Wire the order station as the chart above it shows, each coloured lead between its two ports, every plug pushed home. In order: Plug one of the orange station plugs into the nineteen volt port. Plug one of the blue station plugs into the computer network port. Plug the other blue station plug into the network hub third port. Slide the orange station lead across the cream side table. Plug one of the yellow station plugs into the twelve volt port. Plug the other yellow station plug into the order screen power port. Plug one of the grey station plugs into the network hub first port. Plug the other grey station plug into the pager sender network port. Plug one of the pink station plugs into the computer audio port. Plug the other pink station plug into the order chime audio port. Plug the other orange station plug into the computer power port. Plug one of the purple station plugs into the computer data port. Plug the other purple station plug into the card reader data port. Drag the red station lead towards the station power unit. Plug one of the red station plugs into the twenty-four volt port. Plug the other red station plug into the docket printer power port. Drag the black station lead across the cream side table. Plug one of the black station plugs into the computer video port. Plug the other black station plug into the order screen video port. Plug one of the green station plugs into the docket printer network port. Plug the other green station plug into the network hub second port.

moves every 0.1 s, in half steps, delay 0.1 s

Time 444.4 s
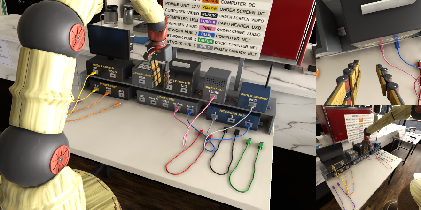C531 R507629515510598516585500447036e467510416

R393496529500514503500
R393496529502512501500
R393496529500512500500
R393496529500512500500
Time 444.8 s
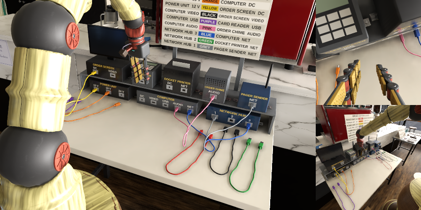C531 R482629522512598515579500438036e457511420

R395498530502512501500
R399512528502510501500
R407530524500510503500
R429560517500510503500
